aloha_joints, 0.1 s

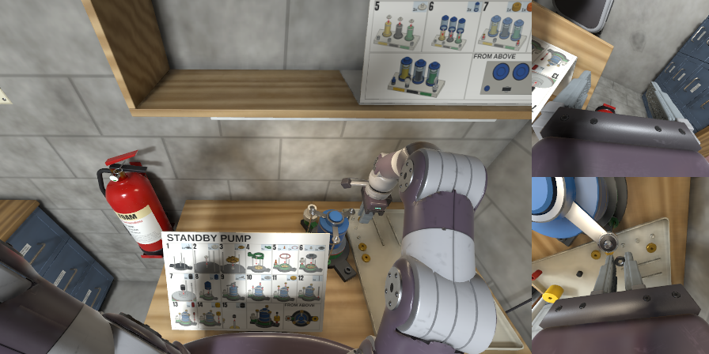R joints 16 28 24 81 1 46 81, 493 -314 142, 3 0 -100, 99 -13 3, 18. L joints 69 -11 25 134 0 32 -52, 136 386 178, 0 -1 -100, -30 95 -1, 94. Torso joints 768. Base. Camera 24 1 769, 72 1 -69, 1 -100 0
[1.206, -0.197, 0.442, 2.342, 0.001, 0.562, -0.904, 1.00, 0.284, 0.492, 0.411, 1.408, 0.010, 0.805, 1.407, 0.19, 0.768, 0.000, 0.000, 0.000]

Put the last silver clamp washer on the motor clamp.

[1.208, -0.197, 0.442, 2.342, 0.004, 0.562, -0.909, 1.00, 0.263, 0.322, 0.433, 1.556, 0.007, 0.820, 1.428, 0.00, 0.768, 0.000, 0.000, 0.000]
